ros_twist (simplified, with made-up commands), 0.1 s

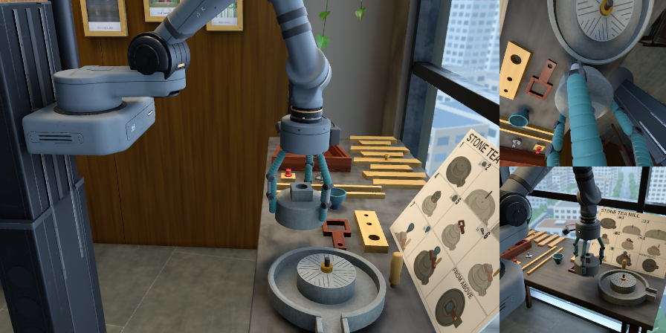R 528 -59 114, -1 1 -100, -26 -96 0, 108. Base. Camera 480 -914 545, -7 93 -37, 100 7 0

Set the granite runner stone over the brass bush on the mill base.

twist: {linear: {x: 0.060, y: -0.198, z: 0.064}, angular: {x: 0.01, y: 0.00, z: -0.15}}
gripper: {position: 0.097}
cmd_vel: {linear: {x: 0.000, y: 0.000}, angular: {z: 0.00}}
